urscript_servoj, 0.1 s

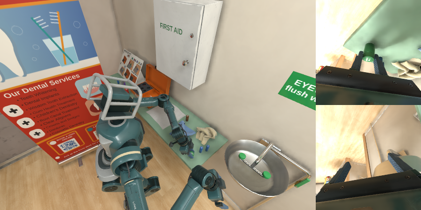R joints 101 90 -77 119 -105 87 -132, 430 -450 180, 54 -20 -82, 35 94 0, 110. L joints 88 -5 -91 91 61 -74 64, 433 -180 40, 40 -30 -86, 58 81 -1, 31. Torso joints 261. Base. Camera 117 -575 935, 18 70 -69, 96 -28 -4
servoj([1.7555, 1.5702, -1.3483, 2.0823, -1.8280, 1.5190, -2.3080]) # right
rq_move(0) # right
servoj([1.5293, -0.0834, -1.5825, 1.5815, 1.0651, -1.3002, 1.1101]) # left
rq_move(184) # left
set_torso([0.261])
set_base([0.000, 0.000, 0.0000])

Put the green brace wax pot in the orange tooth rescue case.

servoj([1.5382, -0.0800, -1.5720, 1.5877, 1.0744, -1.3096, 1.1076]) # left
rq_move(195) # left
